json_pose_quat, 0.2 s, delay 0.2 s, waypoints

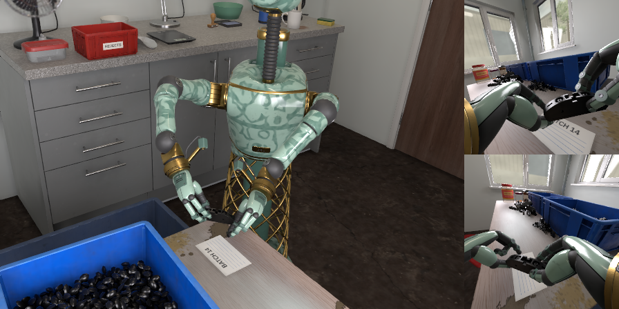R 568 -109 843, 0 63 -78, 100 1 0, 11, tips 13 26 104, 18 49 105, 3 50 105. L 588 -43 815, 42 -56 -72, -91 -29 -30, 7, tips 12 -26 105, 13 -54 106, 5 -37 56. Camera 1433 17 1474, -88 -8 -47, -12 99 6
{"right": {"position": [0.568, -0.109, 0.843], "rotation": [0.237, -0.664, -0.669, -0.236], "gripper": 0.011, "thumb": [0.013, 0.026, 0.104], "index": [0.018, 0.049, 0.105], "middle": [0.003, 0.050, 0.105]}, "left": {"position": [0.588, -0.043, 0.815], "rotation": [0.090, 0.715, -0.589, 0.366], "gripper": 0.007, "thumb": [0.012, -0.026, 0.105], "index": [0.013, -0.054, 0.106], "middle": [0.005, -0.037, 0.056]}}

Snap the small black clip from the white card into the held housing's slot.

{"right": {"position": [0.564, -0.072, 0.845], "rotation": [0.247, -0.626, -0.709, -0.210], "gripper": 0.000, "thumb": [0.015, 0.040, 0.100], "index": [0.017, 0.041, 0.103], "middle": [0.003, 0.046, 0.103]}, "left": {"position": [0.574, -0.021, 0.841], "rotation": [0.048, 0.629, -0.703, 0.329], "gripper": 0.000, "thumb": [0.016, -0.034, 0.102], "index": [0.014, -0.046, 0.103], "middle": [0.005, -0.037, 0.055]}}
